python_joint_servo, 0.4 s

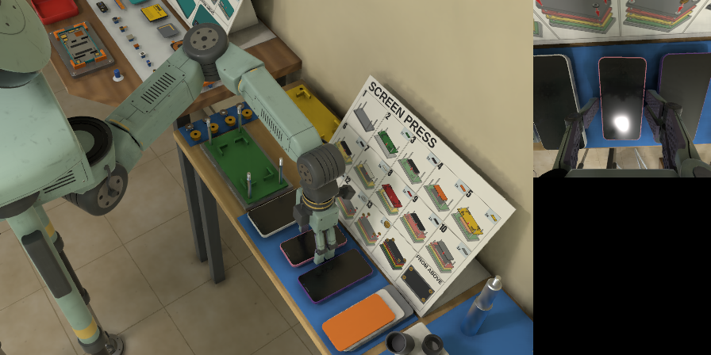R joints -26 104 92 116 78 83 -85, 600 -234 25, 0 0 -100, -5 -100 0, 73. Torso joints 530. Camera 154 -799 1099, 32 55 -77, 86 -51 -1
arm.servo_j([-0.460, 1.814, 1.598, 2.016, 1.361, 1.440, -1.492])
arm.gripper.move(0.073)
torso.move(0.530)

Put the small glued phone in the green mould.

arm.gripper.move(0.053)
